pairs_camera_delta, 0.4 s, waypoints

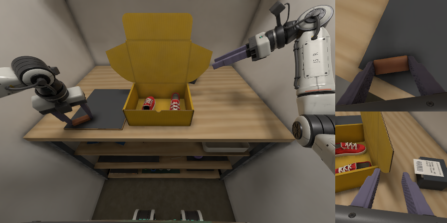R 214 -210 485, -74 14 66, 43 -65 62, 45. L -391 31 502, -20 51 84, 84 -35 42, 69. Base. Camera 1266, 0 -69 -72

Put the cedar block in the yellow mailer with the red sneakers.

R: position x=+0 y=+0 z=+0 | L: position x=+31 y=-66 z=-19 rotation rx=+0.2 ry=+8.3 rz=+8.4 grip=-10 | base forward=+0 left=+0 turn_left=+0.0
